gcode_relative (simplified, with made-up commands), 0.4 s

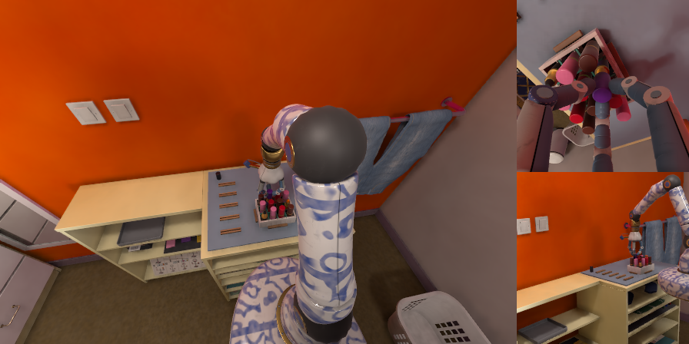R 456 14 962, 0 0 -100, 49 -87 0, 18, tips 0 -18 146, 14 8 147, -15 8 147. Base. Camera 19 137 1551, 67 -12 -73, -18 -98 0

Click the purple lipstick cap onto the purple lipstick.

G91 G1 X0.2 Y-0.1 Z-6.7 A0.0 B0.0 C0.0 S3.5
M100 (thumb) 0.0 -1.3 0.5
M100 (index) 0.9 1.1 1.0
M100 (middle) -0.8 0.5 1.0
